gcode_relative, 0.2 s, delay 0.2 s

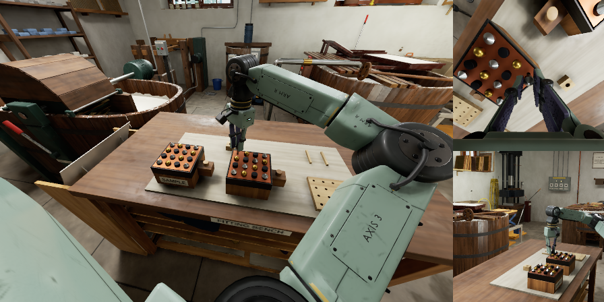R 633 230 148, 0 0 -100, 42 91 0, 18. Base. Camera 230 43 485, 66 39 -64, 51 -86 0

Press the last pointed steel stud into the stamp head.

G91 G1 X-0.2 Y-0.1 Z-13.0 A0.0 B0.0 C0.0 S0.1
